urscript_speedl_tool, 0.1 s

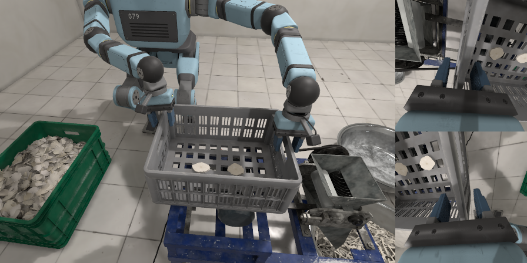R -119 467 552, 12 97 -20, -99 14 7, 50. L 262 476 448, -2 99 -14, -100 0 9, 44. Camera 1195, -1 68 73, 100 1 0

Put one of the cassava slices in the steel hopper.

speedl(in_tool([-0.004, 0.002, -0.003, -0.03, -0.01, 0.06]), a=5) # right
rq_move(103) # right
speedl(in_tool([0.000, 0.000, 0.000, 0.00, 0.00, 0.00]), a=5) # left
rq_move(116) # left
